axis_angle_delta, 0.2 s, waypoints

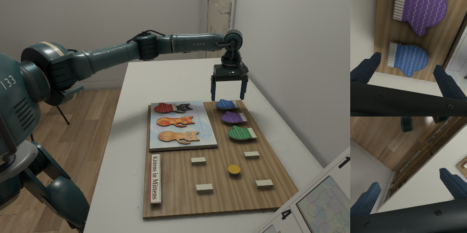R 312 -163 1133, 0 0 -100, 0 100 0, 110. L 441 624 860, 0 0 -100, -83 -56 0, 98. Base. Camera 708 -182 1290, -45 72 -53, 86 51 -3

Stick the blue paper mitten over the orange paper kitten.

left position: -0.1 0.2 -1.5
base: 0.0 0.0 0.0
